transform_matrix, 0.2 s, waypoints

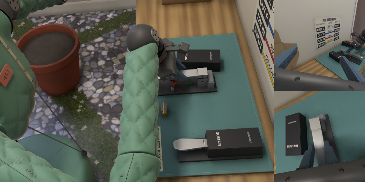R 687 -29 876, 51 18 -84, 0 -98 -21, 25. L 577 399 1089, 76 -65 -7, -64 -71 -29, 110. Base. Camera 624 -790 1691, -7 65 -76, 100 -1 -10
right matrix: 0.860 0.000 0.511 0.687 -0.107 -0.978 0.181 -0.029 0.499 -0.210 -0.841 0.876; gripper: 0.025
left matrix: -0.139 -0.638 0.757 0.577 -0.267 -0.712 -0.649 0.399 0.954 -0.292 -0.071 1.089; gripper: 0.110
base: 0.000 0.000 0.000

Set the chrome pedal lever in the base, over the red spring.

right matrix: 0.860 0.000 0.510 0.685 -0.105 -0.979 0.178 -0.031 0.499 -0.206 -0.842 0.870; gripper: 0.016
left matrix: -0.139 -0.638 0.757 0.577 -0.267 -0.712 -0.649 0.399 0.953 -0.293 -0.071 1.089
